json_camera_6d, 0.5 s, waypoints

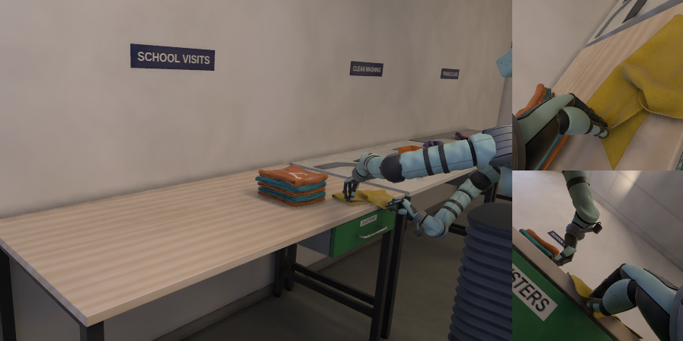R 553 151 1820, -82 8 57, -16 -98 -10, 0, tips 11 32 105, 15 41 105, 2 38 106. L 388 117 1793, -5 97 24, 48 23 -84, 0, tips 12 -34 106, 17 -44 106, 4 -42 106. Base. Camera 1336, 5 -97 -24
{"right": {"position": [0.553, 0.151, 1.820], "rotation": [-0.554, 0.168, -0.815, -0.157, -0.983, -0.096], "gripper": 0.000, "thumb": [0.011, 0.032, 0.105], "index": [0.015, 0.041, 0.105], "middle": [0.002, 0.038, 0.106]}, "left": {"position": [0.388, 0.117, 1.793], "rotation": [0.874, -0.070, 0.481, 0.483, 0.235, -0.843], "gripper": 0.000, "thumb": [0.012, -0.034, 0.106], "index": [0.017, -0.044, 0.106], "middle": [0.004, -0.042, 0.106]}, "base": [0.000, 0.000, 0.000]}

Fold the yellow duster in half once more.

{"right": {"position": [0.559, 0.118, 1.816], "rotation": [-0.555, 0.167, -0.815, -0.260, -0.966, -0.021], "gripper": 0.000, "thumb": [0.015, 0.050, 0.098], "index": [0.016, 0.030, 0.100], "middle": [0.004, 0.032, 0.101]}, "left": {"position": [0.391, 0.098, 1.790], "rotation": [0.860, -0.078, 0.505, 0.508, 0.230, -0.830], "gripper": 0.000, "thumb": [0.015, -0.059, 0.097], "index": [0.016, -0.031, 0.101], "middle": [0.004, -0.036, 0.103]}, "base": [0.000, 0.000, 0.000]}
